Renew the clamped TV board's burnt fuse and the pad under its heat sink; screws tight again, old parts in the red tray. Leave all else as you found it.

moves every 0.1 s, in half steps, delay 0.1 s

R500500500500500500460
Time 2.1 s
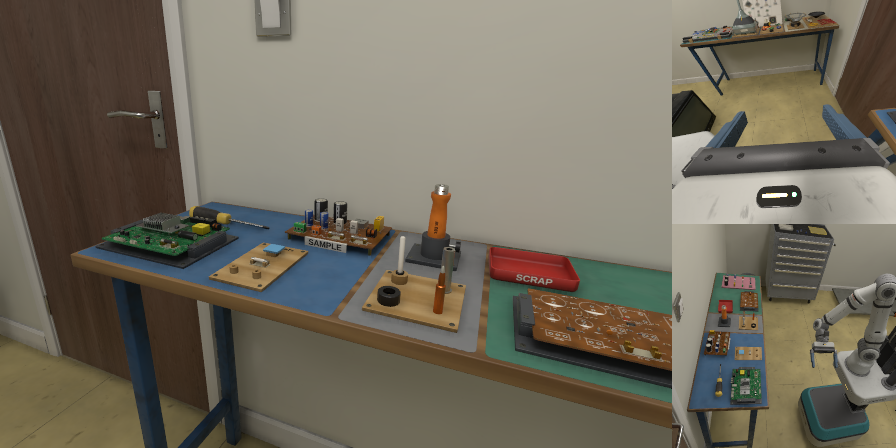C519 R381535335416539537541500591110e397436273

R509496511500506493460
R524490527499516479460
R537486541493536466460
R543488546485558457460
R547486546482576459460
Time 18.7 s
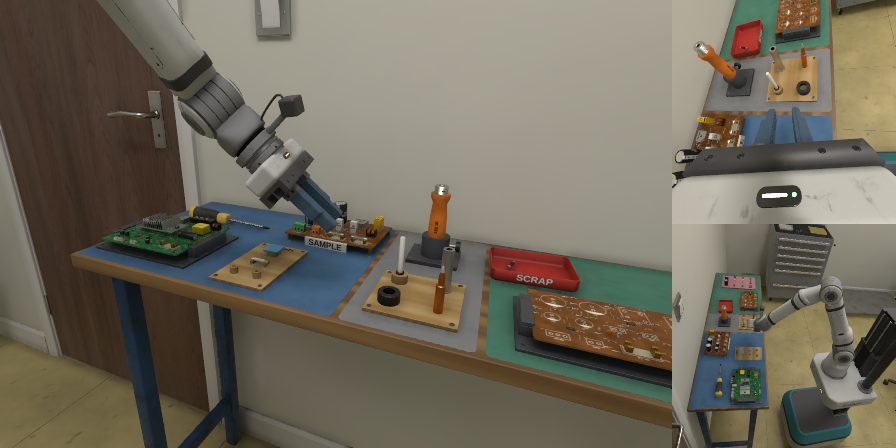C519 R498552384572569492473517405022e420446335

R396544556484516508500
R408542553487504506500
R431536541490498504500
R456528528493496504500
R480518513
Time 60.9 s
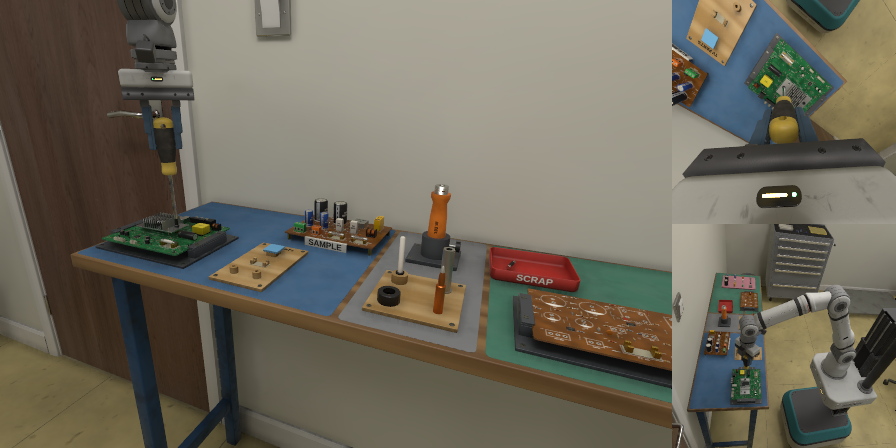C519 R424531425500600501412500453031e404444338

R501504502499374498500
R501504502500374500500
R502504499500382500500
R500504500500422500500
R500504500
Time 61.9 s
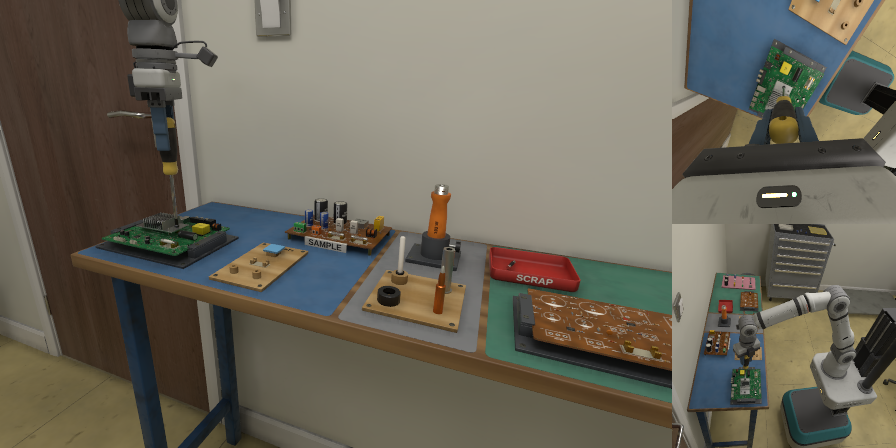C519 R425531425500600500514500401031e404445339

R500484500500508500500
R500484500500548500500
R502492499500594500500
R499500498500618500500
R499498498500622500500
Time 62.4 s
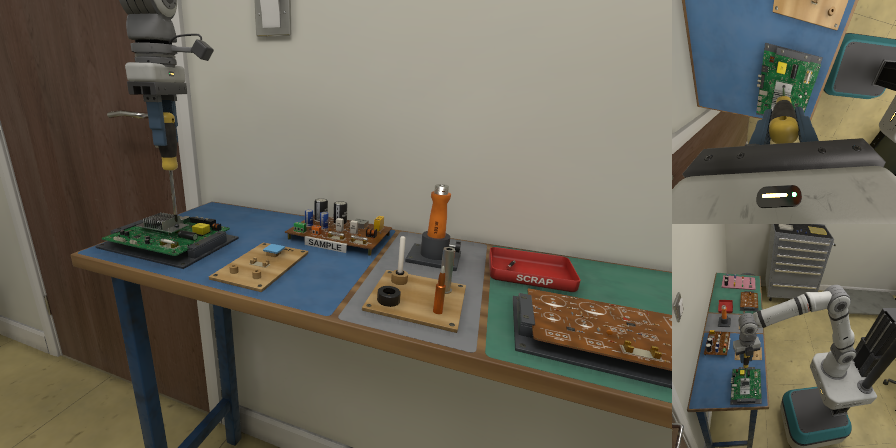C519 R425529425500600500481500402031e404444338

R499498498500624500500
R500498500501624502500
R499500498501624502500
R497500499500624500500
R498500501500624500500
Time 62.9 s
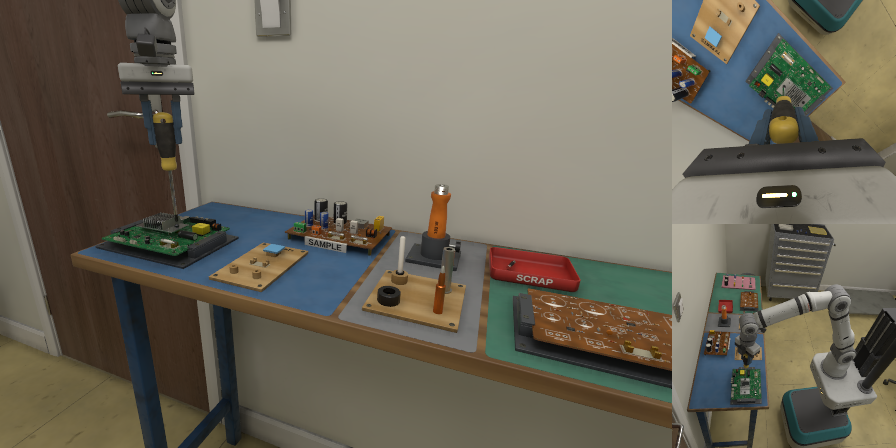C519 R425529425500600501404500471031e404444338

R498500501500624500500
R500498500501624502500
R498498501501624502500
R498498501501624502500
R498500501500622500500
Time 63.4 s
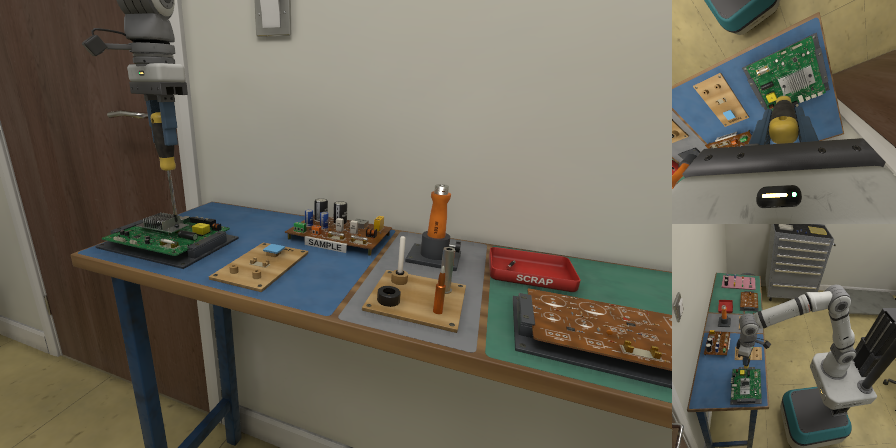C519 R424529425500600500431500572031e403444338

R500500500500622500500
R501500502500624500500
R501498502501624502500
R500498500501624502500
R502500499500624500500
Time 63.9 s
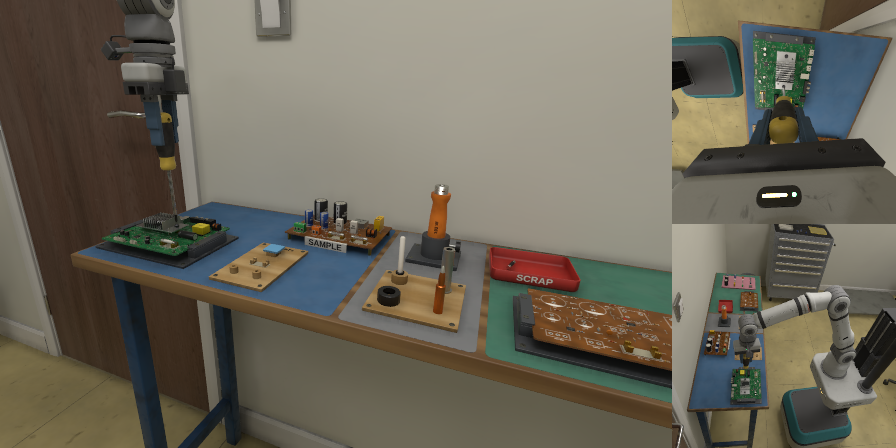C519 R424529425501600500532500595031e403444339

R502500499500624500500
R500502500500624500500
R500504500500616500500
R500512500500576500500
R502516499500522500500
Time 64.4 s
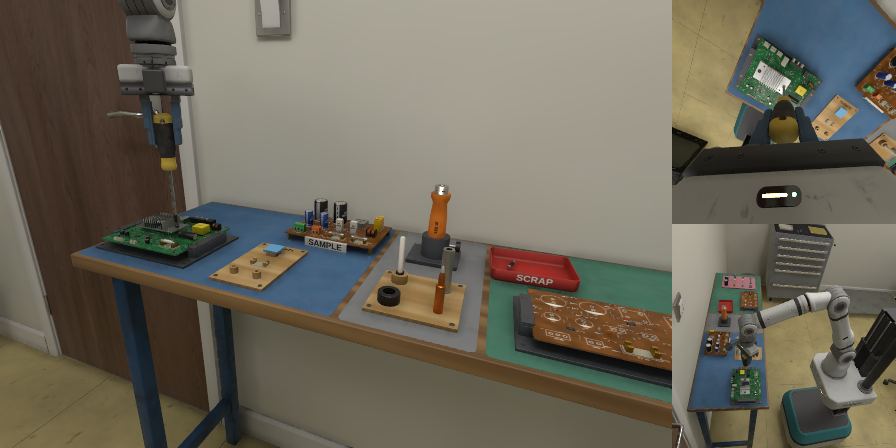C519 R424530425500600499599500517031e404445339

R500510500500458500500
R500504500500408500500
R498504501500380500500
R499504498500374500500
R499504498500374500500
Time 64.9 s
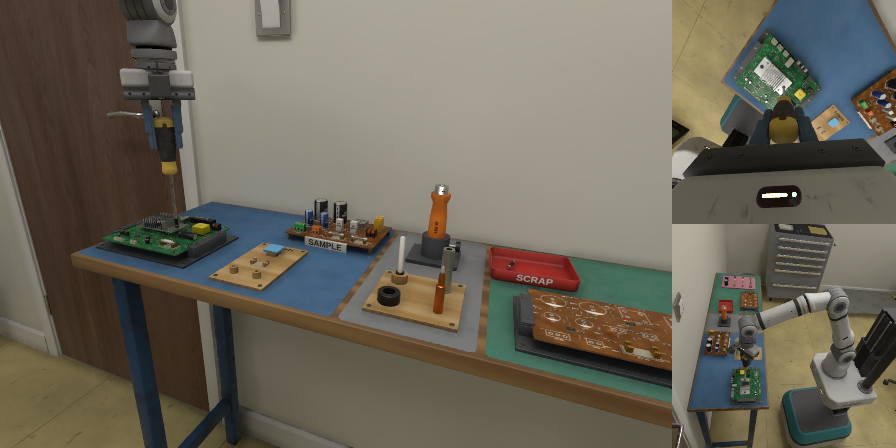C519 R424531425500600500584500554031e404445339

R499504498499374498500
R499504498499374498500
R499504498499374498500
R500504500497374499500
R500504500497374499500
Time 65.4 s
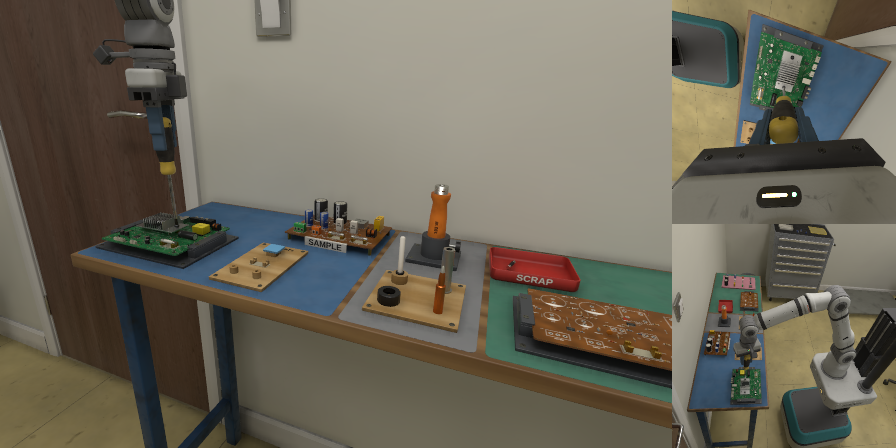C519 R424531425501600501491499600031e403444339

R502504499500374500500
R501504497500374500500
R502504499500374500500
R500504500499374498500
R502504499499374498500
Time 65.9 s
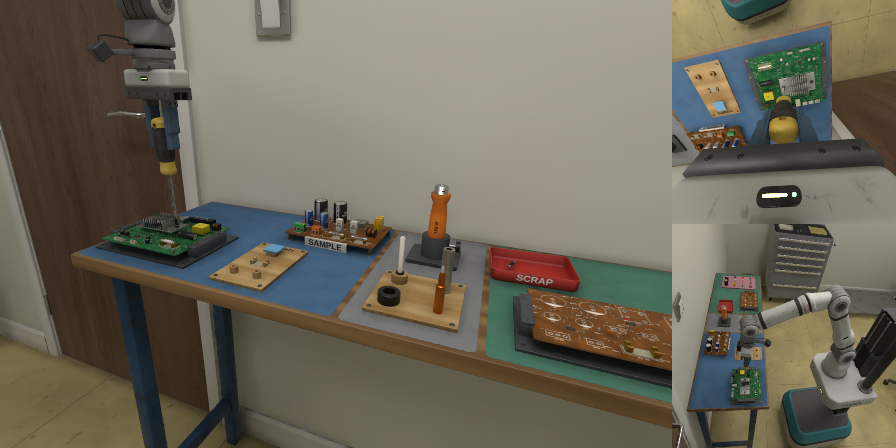C519 R424531425500600501407500538031e404444338

R502504499499372498500
R502504499499374498500
R502504499499374498500
R503504501499374498500
R503504501499374498500
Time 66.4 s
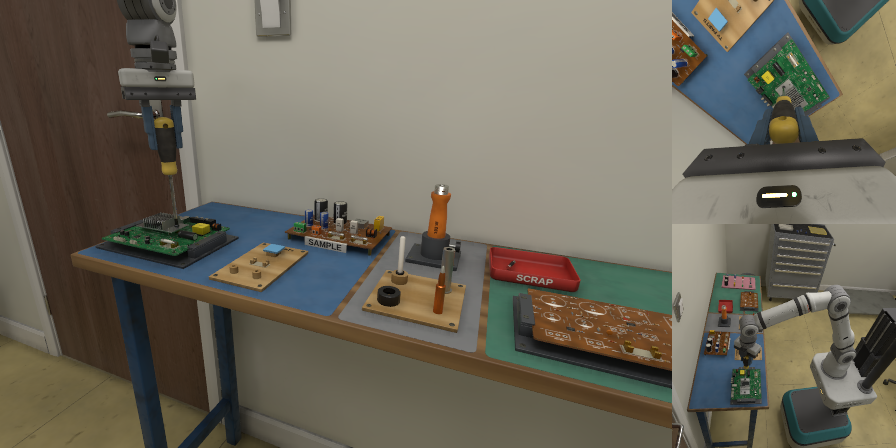C519 R424531425500600501424500435031e404444338

R501504502499374498500
R500504500500382500500
R500504500500422500500
R500504500500466500500
hold
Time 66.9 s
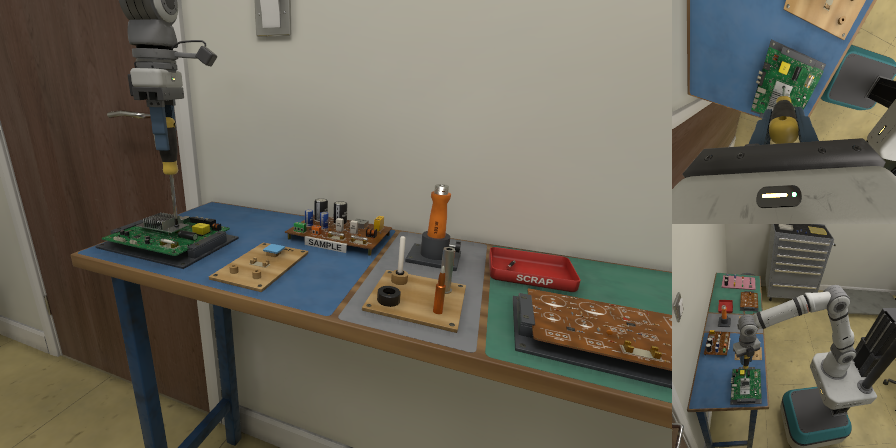C519 R425531425499600500511500401031e404445339

hold
R500494500
R500484500500508500500
R500484500500548500500
R501492497500592500500
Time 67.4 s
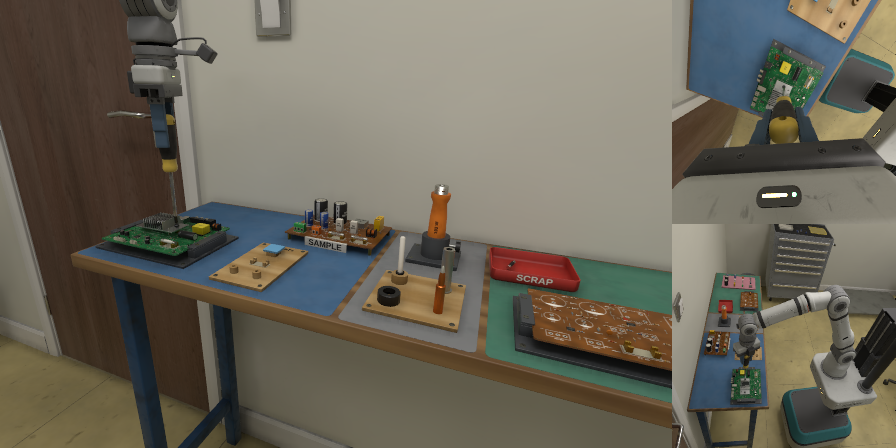C519 R425529425499600500509500400031e404445338

R499498498500618500500
R499498498500624500500
R499498498500624500500
R500500500501624502500
R498500501501624502500
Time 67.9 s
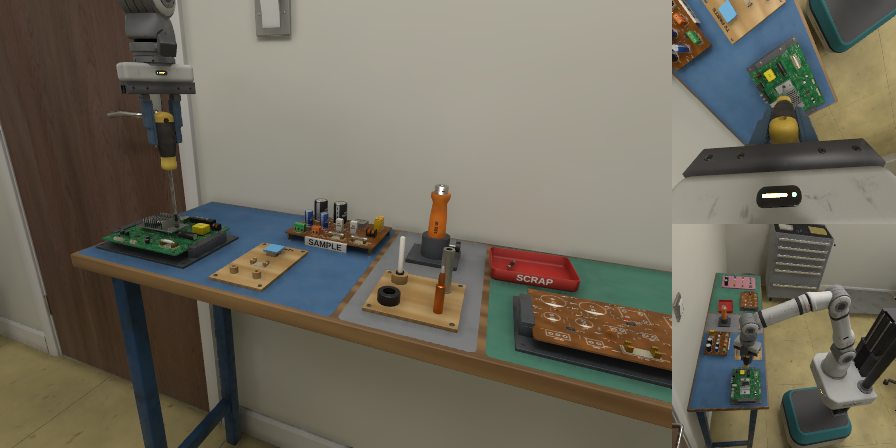C519 R425529425500600500419500442031e404444338

R498500501500624500500
R498500501498622501500
R500500500501622502500
R500498500501624502500
R499498498500624500500
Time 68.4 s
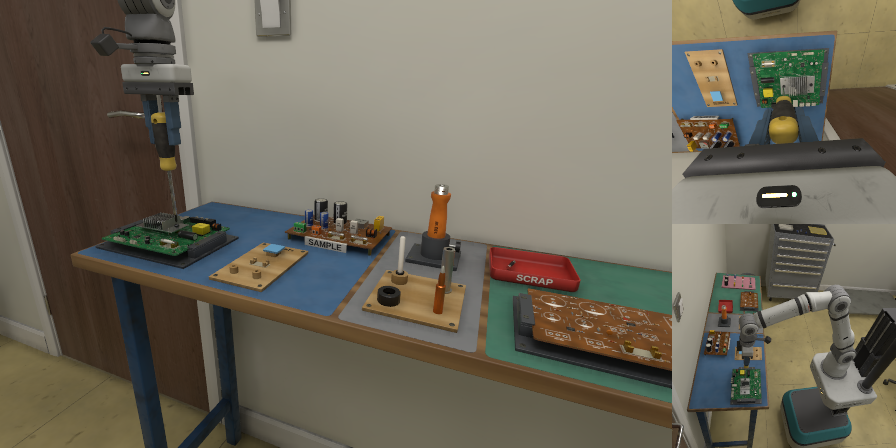C519 R424529425500600501411500545031e403444338

R498500501500624500500
R498500501500624500500
R500498500501624502500
R501498502501624502500
R501500502500624500500
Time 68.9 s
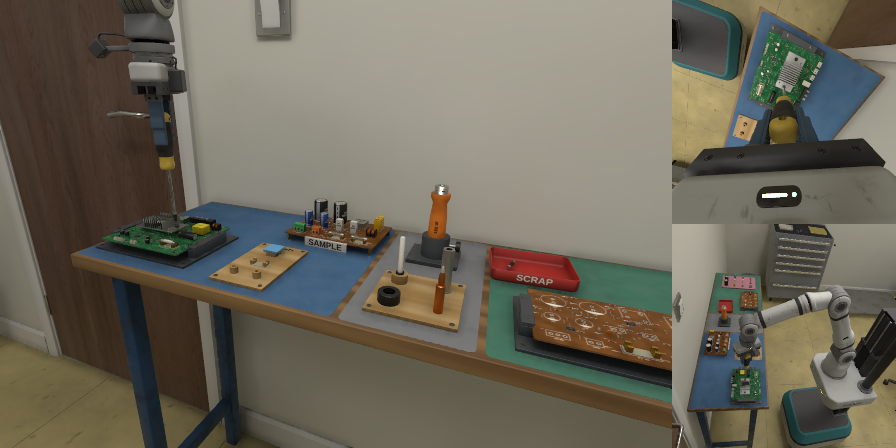C519 R424529425500600500499500600031e403444338

R500500500500624500500
R500500500500624500500
R502498499500624500500
R502502499500624500500
R500506500501616502500
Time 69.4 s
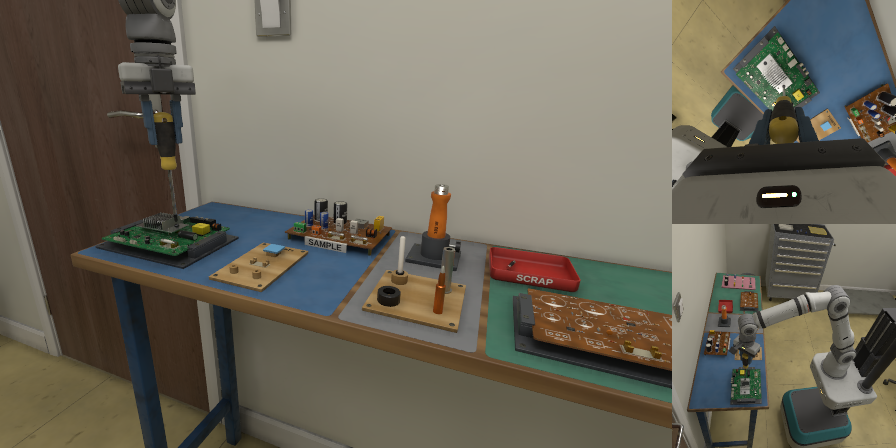C519 R424529425500600499589500546031e404445339

R500510500501576502500
R500514500500524500500
R500510500499460498500
R498506501500410500500
R500504500500386500500
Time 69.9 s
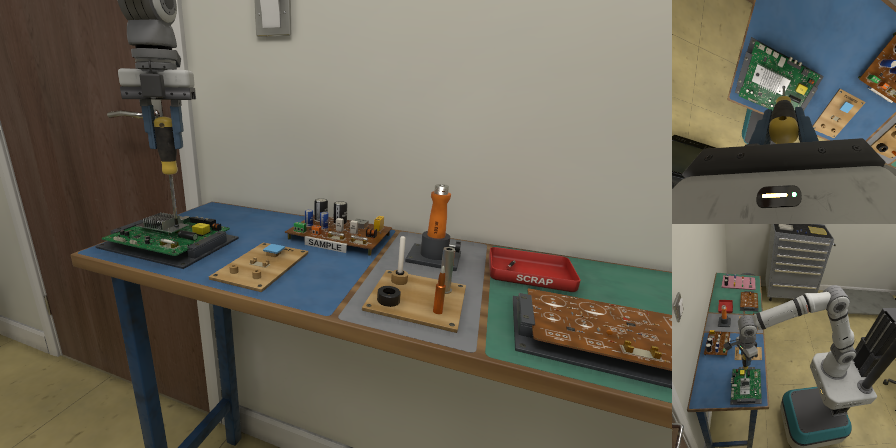C519 R424531425500600500597500523031e404445339

R500504500500380500500
R497504499500380500500
R497504499500380500500
R499504498500380500500
R499504498500380500500
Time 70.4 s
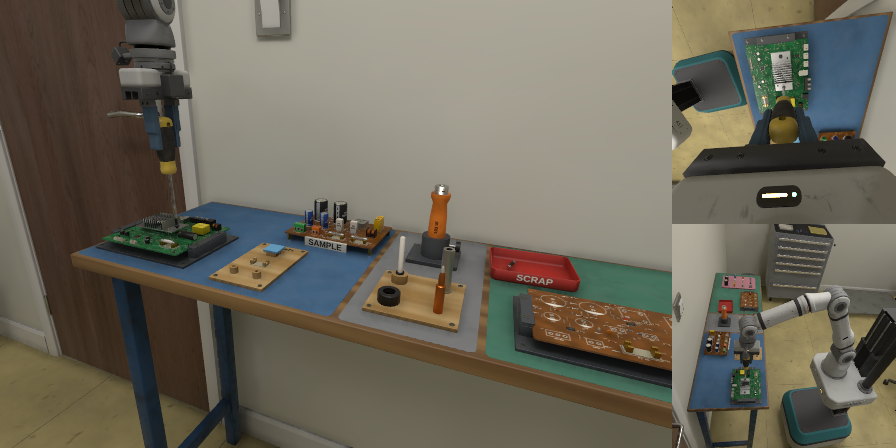C519 R424531425501600500529500596031e404445339

R499504498500380500500
R499504498499380498500
R500504500499380498500
R502504499497380499500
R502504499498380501500
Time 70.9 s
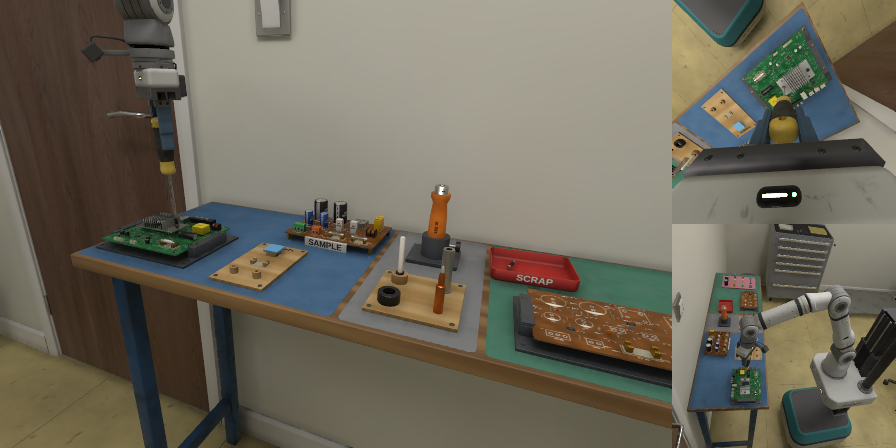C519 R424531425501600501432500573031e403444338

R502504499500380500500
R501504497499380498500
R500504500499380498500
R502504499499380498500
R502504499500380500500
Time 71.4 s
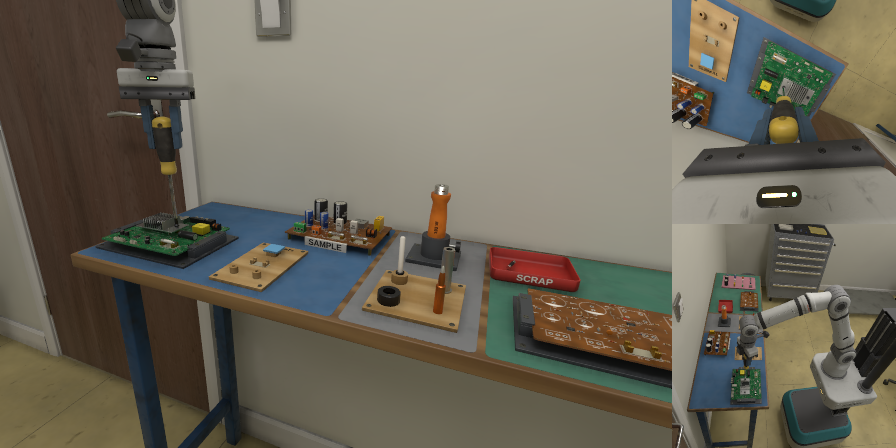C519 R424531425500600501402500478031e404444338

R502504499500380500500
R501504502499380498500
R501504502499380498500
R500504500500380500500
R502504499500380500500
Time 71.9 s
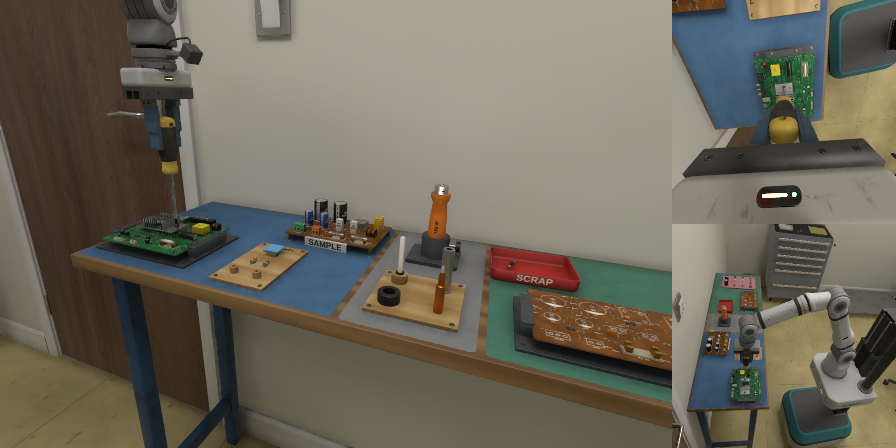C519 R425531425499600500470500405031e404445339

R501504502500380500500
R501504502499380498500
R501504502500380500500
R500504500502380499500
R498504501500388500500
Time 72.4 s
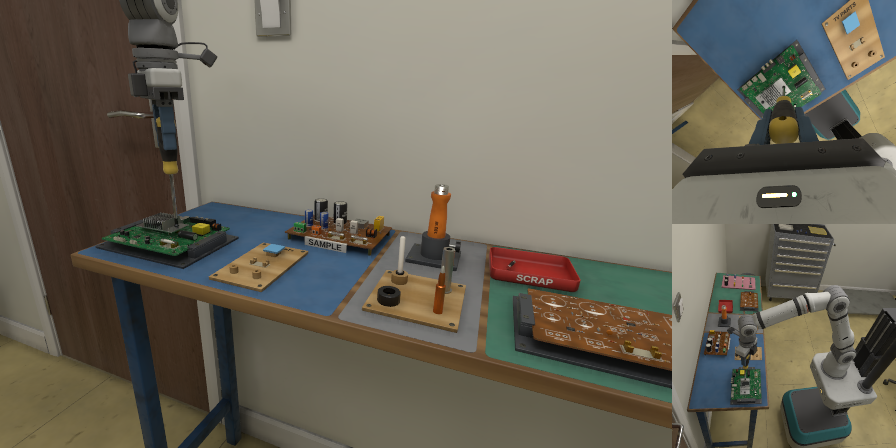C519 R425531425499600500567500426031e404445339

R498504501500428500500
R500504500500470500500
R500504500
hold
hold
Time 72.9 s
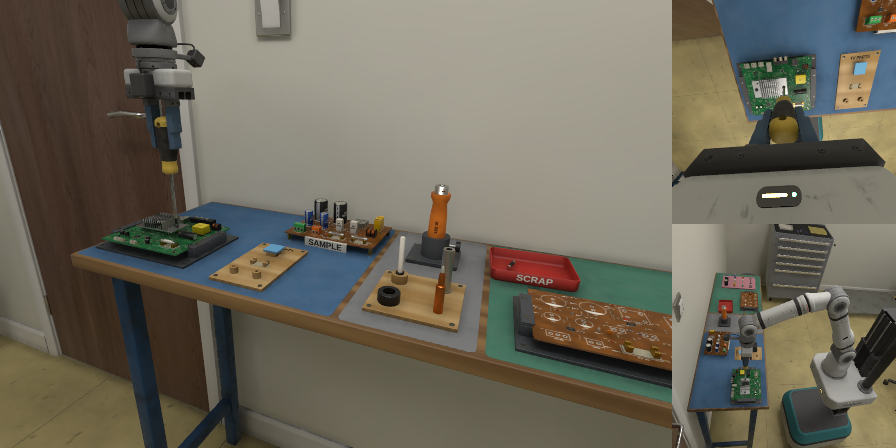C519 R425531425500600500592500461031e404445339

R500500500
R500494500
R500486500
R500480500500506500500
R500486500500544500500
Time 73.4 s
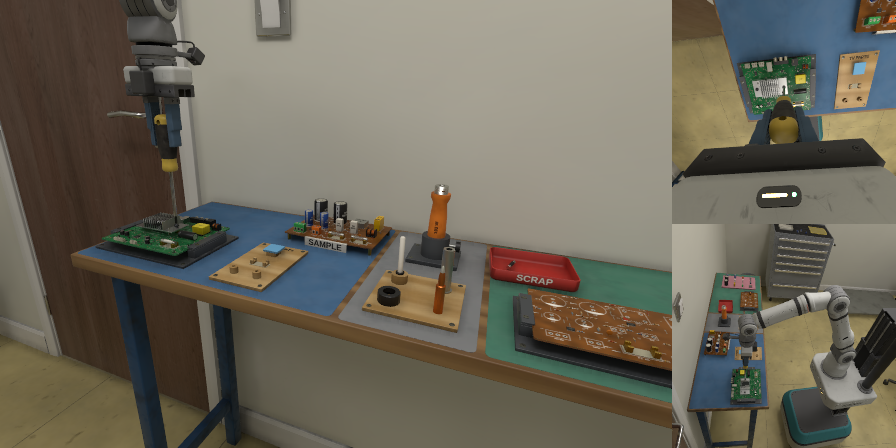C519 R425529425500600500592500460031e404445339

R500492500500586500500
R500494500500610500500
R500492500500616500500
R498490501500616500500
R497488502500616500500
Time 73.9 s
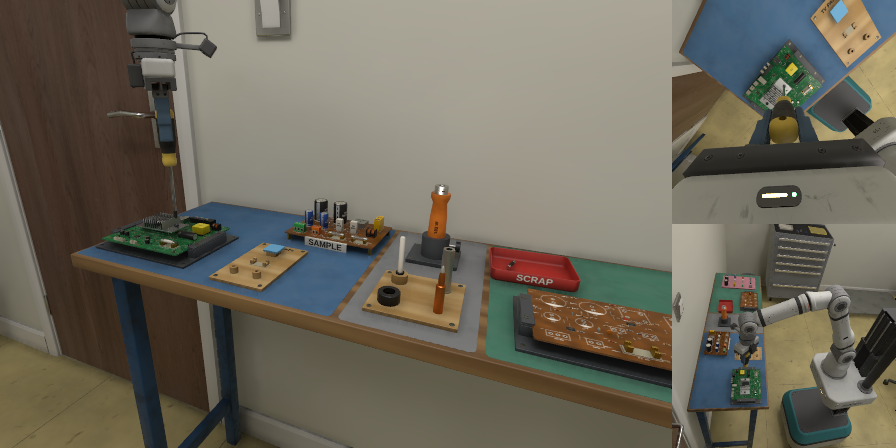C519 R425527425500600500535500406031e404444338

R492488503500614500500
R488490503501614502500
R484492505501616502500
R482494504500616500500
R480494505498616501500
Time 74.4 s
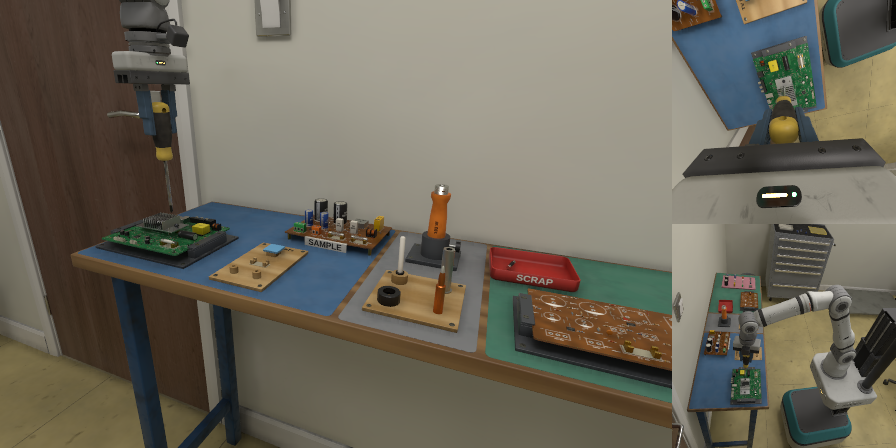C519 R422525426500600501438500421031e403444338

R480496505500616500500
R480498505501616502500
R478498507501614502500
R480498505501614502500
R481498507500616500500
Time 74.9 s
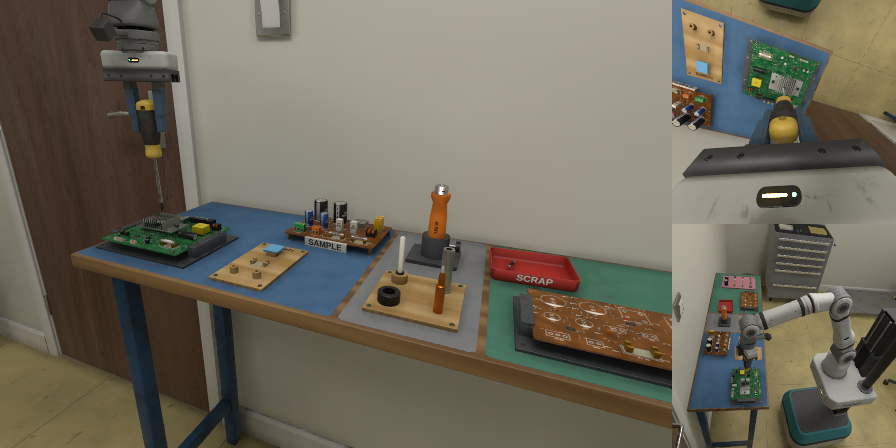C519 R417524428500600501401500511031e401444338

R480498505500616500500
R478498507498616501500
R480500505501616502500
R480500505501616502500
R482500504500614500500
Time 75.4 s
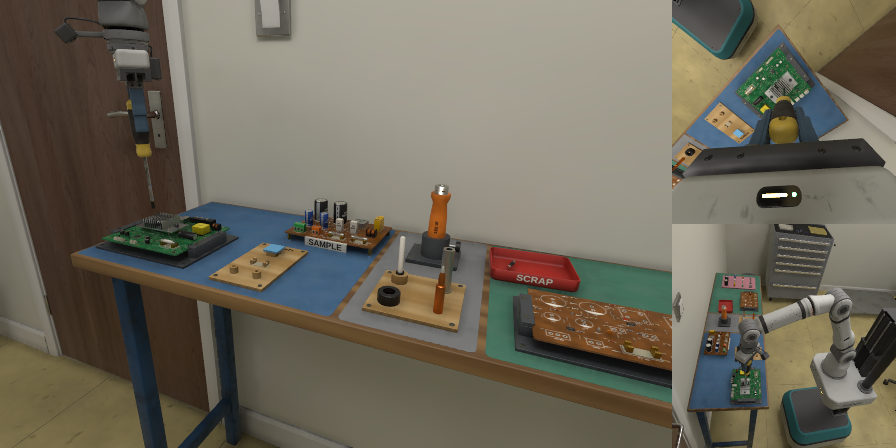C519 R412524430501600500458500591031e399445340

R483500506500614500500
R484502505500616500500
R488502503501616502500
R491504501501616502500
R496506500500616500500
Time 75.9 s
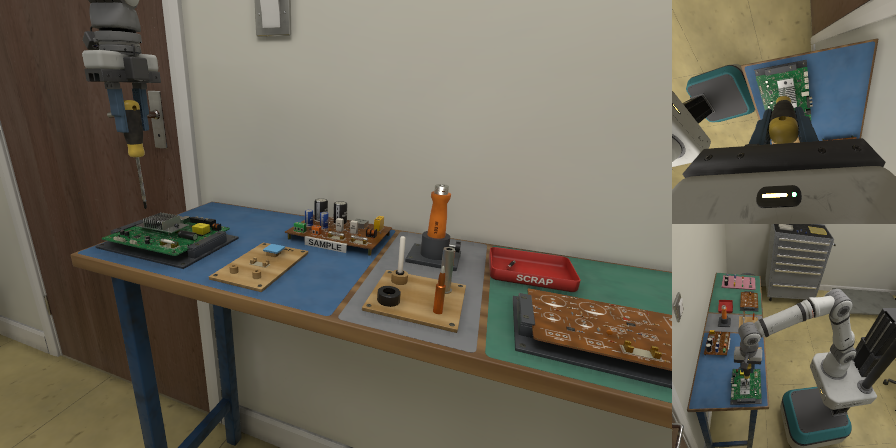C519 R408524431500600500555500584031e398445341

R497504499500616500500
R498502501500608500500
R500500500500570500500
R500500500500528500500
hold
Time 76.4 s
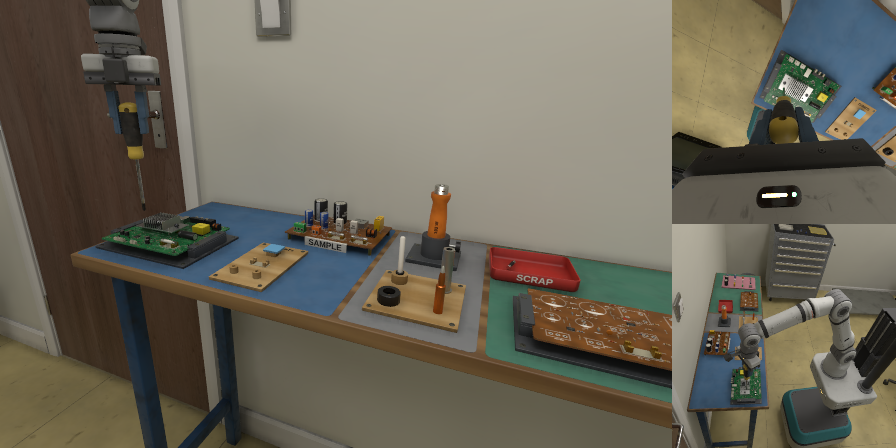C519 R407525431500600499599500517031e398445341

hold
R502510503500500500500
R503522508
R503528508
R500524504
R501518502
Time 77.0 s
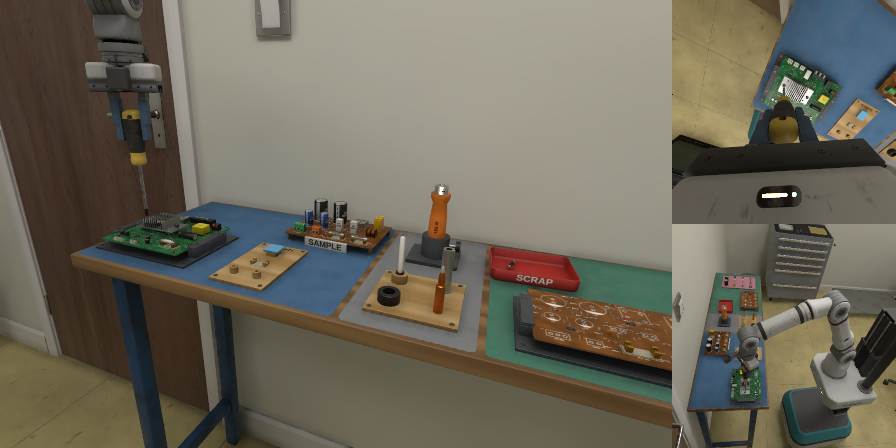C519 R407529432500600499599500516031e398446343

R501514502500492500500
R500508500500452500500
R499504498500408500500
R500504500500382500500
R500504500499376498500
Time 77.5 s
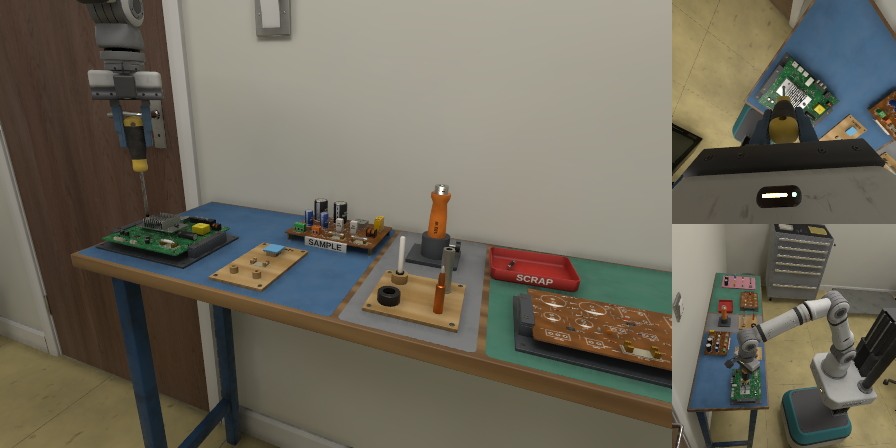C519 R408532432500600500589500546031e398447344

R500504500499374498500
R499504498499374498500
R500504500500374500500
R500502500500376500500
R500502500499376498500
